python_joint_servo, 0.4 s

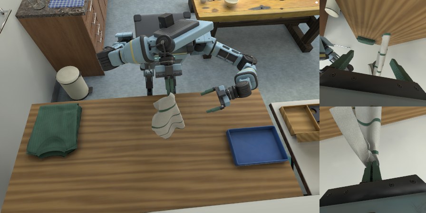R joints 152 15 -76 85 68 -95 67, 581 -35 499, 82 1 -57, -1 100 0, 3. L joints 102 60 -57 100 135 -66 -53, 515 190 273, 4 -91 -42, 100 5 0, 106. Torso joints 374. Base. Camera 1017 -134 1172, -49 6 -87, 11 99 1
right.servo_j([2.659, 0.257, -1.333, 1.492, 1.189, -1.658, 1.169])
right.gripper.move(0.003)
left.servo_j([1.779, 1.050, -0.994, 1.747, 2.349, -1.150, -0.930])
left.gripper.move(0.106)
torso.move(0.374)
base.move(0.000, 0.000, 0.000)

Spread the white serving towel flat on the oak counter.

right.servo_j([2.637, 0.199, -1.360, 1.342, 1.141, -1.576, 1.095])
right.gripper.move(0.005)
left.servo_j([1.862, 1.074, -1.122, 1.987, 2.105, -0.785, -0.563])
left.gripper.move(0.101)
